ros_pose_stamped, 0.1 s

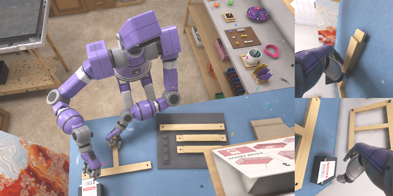R 557 -401 168, 45 -54 -70, 77 64 0, 32, tips 15 14 124, 15 79 125, 6 43 74, -10 40 66. L 412 -265 19, 71 -11 -70, 16 99 0, 13, tips 16 -27 124, 16 -66 125, 6 -45 62, -10 -43 55. Base. Camera 823 -140 1230, -48 12 -87, 31 95 -4
right_pose: {position: {x: 0.5573, y: -0.4014, z: 0.1685}, orientation: {x: 0.390, y: 0.837, z: -0.164, w: 0.348}}
right_gripper: {position: 0.0318}
right_thumb: {thumb_x: 0.0148, thumb_y: 0.0144, thumb_z: 0.1242}
right_index: {index_x: 0.0148, index_y: 0.0792, index_z: 0.1254}
right_middle: {middle_x: 0.0062, middle_y: 0.0433, middle_z: 0.0743}
right_ring: {ring_x: -0.0098, ring_y: 0.0402, ring_z: 0.0658}
left_pose: {position: {x: 0.4115, y: -0.2647, z: 0.0191}, orientation: {x: 0.075, y: 0.918, z: -0.030, w: 0.388}}
left_gripper: {position: 0.0134}
left_thumb: {thumb_x: 0.0156, thumb_y: -0.0270, thumb_z: 0.1240}
left_index: {index_x: 0.0157, index_y: -0.0663, index_z: 0.1248}
left_middle: {middle_x: 0.0063, middle_y: -0.0445, middle_z: 0.0624}
left_ring: {ring_x: -0.0101, ring_y: -0.0434, ring_z: 0.0553}
base: {forward: 0.0000, left: 0.0000, turn_left: 0.000}

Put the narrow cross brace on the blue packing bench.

right_pose: {position: {x: 0.5577, y: -0.4015, z: 0.1683}, orientation: {x: 0.390, y: 0.837, z: -0.163, w: 0.348}}
right_gripper: {position: 0.0317}
right_thumb: {thumb_x: 0.0147, thumb_y: 0.0145, thumb_z: 0.1242}
right_index: {index_x: 0.0149, index_y: 0.0785, index_z: 0.1254}
right_middle: {middle_x: 0.0062, middle_y: 0.0430, middle_z: 0.0742}
right_ring: {ring_x: -0.0098, ring_y: 0.0407, ring_z: 0.0650}
left_pose: {position: {x: 0.4129, y: -0.2649, z: 0.0182}, orientation: {x: 0.071, y: 0.918, z: -0.028, w: 0.388}}
left_gripper: {position: 0.0000}
left_thumb: {thumb_x: 0.0167, thumb_y: -0.0350, thumb_z: 0.1220}
left_index: {index_x: 0.0167, index_y: -0.0583, index_z: 0.1228}
left_middle: {middle_x: 0.0063, middle_y: -0.0446, middle_z: 0.0624}
left_ring: {ring_x: -0.0100, ring_y: -0.0434, ring_z: 0.0552}
